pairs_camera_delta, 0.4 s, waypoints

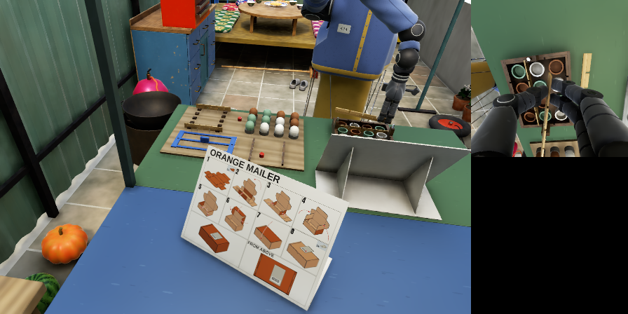R 636 -166 1368, -4 77 63, -39 57 -72, 0, tips 0 -12 176, 15 9 177, -15 8 177. Base. Camera 1604, 3 -81 -59

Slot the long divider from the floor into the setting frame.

position x=+29 y=+12 z=+20 rotation rx=-9.2 ry=-12.0 rz=-4.9 thumb thumb_x=+0 thumb_y=+19 thumb_z=-9 index index_x=+0 index_y=-10 index_z=-4 middle middle_x=+0 middle_y=-11 middle_z=-5 | base forward=+0 left=+0 turn_left=+0.0
